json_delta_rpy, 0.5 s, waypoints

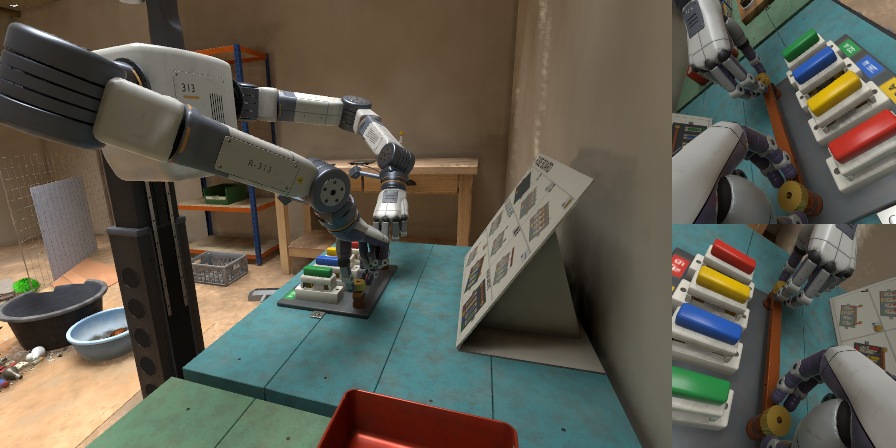R 516 -86 862, 0 -1 -100, 31 95 -1, 29, tips 14 25 124, 24 68 126, 6 69 125, -10 41 64, -22 40 58. L 512 113 862, 0 0 -100, -11 99 0, 29, tips 15 -25 124, 24 -69 126, 6 -68 126, -10 -40 65, -21 -39 59. Base. Camera 734 -684 1138, -38 89 -25, 92 38 -5

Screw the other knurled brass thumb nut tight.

{"right": {"position": {"x": -0.1, "y": 0.0, "z": 0.0}, "rotation": {"roll": 0.4, "pitch": 0.2, "yaw": 48.4}, "thumb": {"thumb_x": 0.2, "thumb_y": 0.0, "thumb_z": 0.0}, "index": {"index_x": 0.0, "index_y": -0.8, "index_z": 0.0}, "middle": {"middle_x": 0.0, "middle_y": -0.4, "middle_z": 0.0}, "ring": {"ring_x": 0.0, "ring_y": 0.0, "ring_z": 2.0}, "little": {"little_x": 0.6, "little_y": -1.0, "little_z": 1.5}}, "left": {"position": {"x": -1.5, "y": -0.6, "z": -0.1}, "rotation": {"roll": 0.2, "pitch": -0.4, "yaw": 27.8}, "thumb": {"thumb_x": -0.4, "thumb_y": -0.1, "thumb_z": 0.0}, "index": {"index_x": 0.0, "index_y": -0.1, "index_z": 0.0}, "middle": {"middle_x": 0.0, "middle_y": 0.5, "middle_z": -0.1}, "ring": {"ring_x": 0.0, "ring_y": -0.2, "ring_z": 1.3}, "little": {"little_x": -0.1, "little_y": -0.3, "little_z": 0.7}}, "base": {"forward": 0.0, "left": -0.1, "turn_left": 0.0}}
